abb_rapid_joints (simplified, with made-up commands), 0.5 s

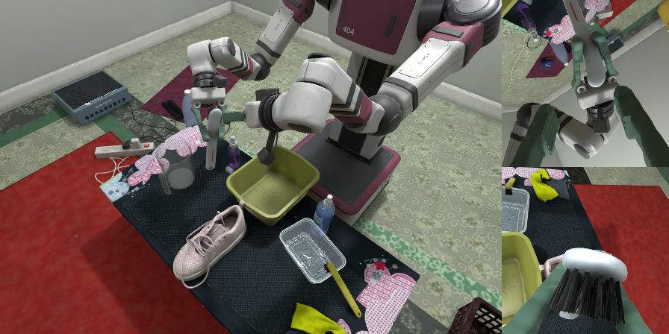R joints 27 16 109 50 -89 -35, 544 -146 332, 46 63 -63, 85 -51 12, 19. L joints 61 2 77 69 -106 -63, 531 -47 445, -14 -80 -58, 91 -33 24, 56. Torso joints 455. Camera 893 314 864, -48 -45 -76, -68 73 0
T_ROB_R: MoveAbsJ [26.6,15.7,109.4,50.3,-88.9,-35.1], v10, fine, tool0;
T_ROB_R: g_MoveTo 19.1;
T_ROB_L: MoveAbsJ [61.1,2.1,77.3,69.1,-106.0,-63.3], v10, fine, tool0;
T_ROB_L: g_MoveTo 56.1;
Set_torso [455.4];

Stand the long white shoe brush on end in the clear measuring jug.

T_ROB_R: MoveAbsJ [28.7,19.8,106.8,35.0,-91.8,-10.5], v200, fine, tool0;
T_ROB_R: g_MoveTo 0.4;
T_ROB_L: MoveAbsJ [61.3,2.8,77.3,70.0,-106.2,-63.1], v10, fine, tool0;
